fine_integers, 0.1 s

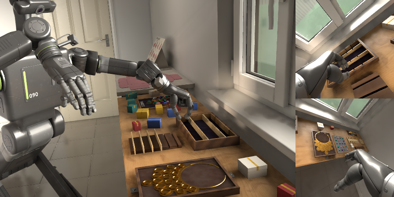R 486 -131 258, 0 0 -100, 100 0 0, 96, tips 15 -12 123, 21 106 124, 4 106 125, -13 107 122, -28 104 102. L 551 305 92, 7 3 -100, -70 -71 -7, 13, tips 15 -33 124, 24 -61 126, 6 -61 125, -10 -41 63, -22 -40 57. Base. Camera 1087 -566 466, -60 75 -28, 79 61 -8
48608,-13061,25755,-22200,-22209,75,9600,1494,-1202,12307,2112,10563,12424,395,10632,12533,-1255,10667,12163,-2815,10435,10223,55061,30467,9225,-28537,11813,-799,1266,1506,-3326,12449,2379,-6090,12594,647,-6094,12526,-972,-4148,6330,-2173,-3951,5670,0,0,0

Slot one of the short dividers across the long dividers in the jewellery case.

48641,-13103,25723,-22197,-22204,81,9600,1492,-1200,12307,2112,10562,12425,393,10631,12533,-1256,10666,12164,-2816,10434,10224,51733,24942,8902,-28538,11822,-510,1274,1511,-3300,12454,2385,-6093,12593,643,-6128,12520,-973,-4086,6494,-2178,-3959,5827,2,7,0
